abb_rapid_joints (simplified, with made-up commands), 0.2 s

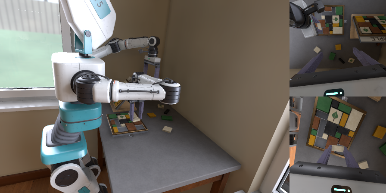R joints 91 25 -93 116 -91 87 -4, 355 -56 77, 1 0 -100, 100 9 1, 51. L joints 115 14 -94 71 112 -100 58, 499 60 273, 0 0 -100, 0 100 0, 128. Torso joints 342. Base. Camera -53 -826 548, 48 81 -35, 87 -48 9
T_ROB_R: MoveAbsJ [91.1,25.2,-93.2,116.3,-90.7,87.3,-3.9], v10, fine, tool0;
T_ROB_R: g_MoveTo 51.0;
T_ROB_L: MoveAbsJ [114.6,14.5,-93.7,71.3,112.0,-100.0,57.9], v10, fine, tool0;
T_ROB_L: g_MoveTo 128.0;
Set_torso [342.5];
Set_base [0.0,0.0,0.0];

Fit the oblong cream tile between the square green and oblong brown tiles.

T_ROB_R: MoveAbsJ [89.7,16.4,-93.5,117.2,-92.1,86.8,10.9], v400, fine, tool0;
T_ROB_R: g_MoveTo 42.3;
T_ROB_L: MoveAbsJ [114.6,14.6,-93.7,71.4,111.9,-99.9,58.0], v10, fine, tool0;
